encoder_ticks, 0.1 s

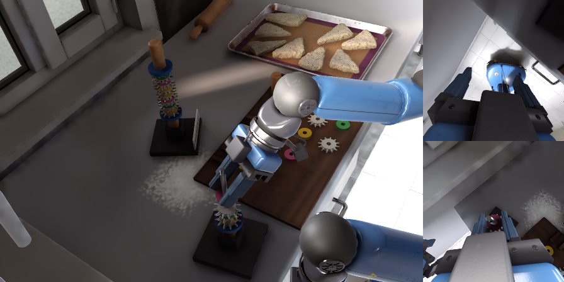R joints -28 29 87 3 -74 -4, 658 103 195, 56 36 -74, 53 -85 0, 35. L joints 6 11 104 0 -115 -6, 488 257 82, 0 0 -100, 0 -100 0, 94. Torso joints 789. Base. Camera 550 561 818, 17 -67 -72, -98 -14 -10
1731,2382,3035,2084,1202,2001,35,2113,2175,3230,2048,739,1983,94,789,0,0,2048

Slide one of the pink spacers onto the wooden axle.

1731,2368,3016,2084,1237,1999,25,2114,2175,3230,2048,739,1982,94,789,0,0,2048
